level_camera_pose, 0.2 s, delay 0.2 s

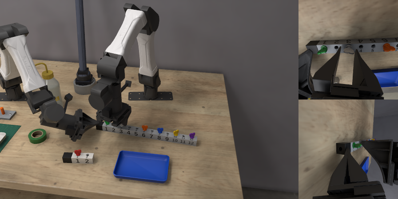R -191 678 830, 87 45 19, 44 -89 9, 0. L -94 664 817, 0 100 -1, 89 -1 -45, 32. Camera 710, 1 57 82, 100 -1 0
R452670458587545519544411509000 L477666454500600499589499455032

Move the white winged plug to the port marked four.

L476666454500600499519499402032
